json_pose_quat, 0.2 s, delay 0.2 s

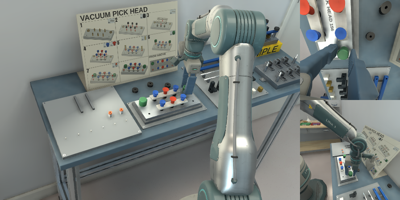R 561 -282 37, -1 -1 -100, 92 -40 -1, 34. Camera -151 403 824, 60 -44 -67, -51 -86 11
{"arm": {"position": [0.561, -0.282, 0.037], "rotation": [0.001, -0.837, -0.547, 0.008], "gripper": 0.034}}

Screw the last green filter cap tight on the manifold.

{"arm": {"position": [0.563, -0.279, 0.046], "rotation": [-0.001, -0.790, -0.613, 0.008]}}
